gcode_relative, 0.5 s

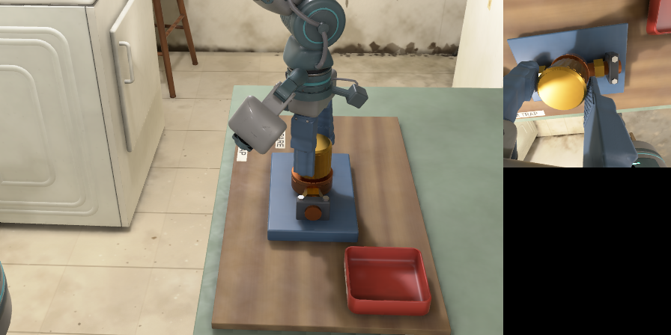R 623 225 100, -1 0 -100, -35 -94 0, 69. Base. Camera 643 -634 691, -10 82 -57, 99 11 -2

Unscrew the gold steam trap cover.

G91 G1 X-19.6 Y20.3 Z-0.3 A-0.2 B0.0 C-52.5 S68.6
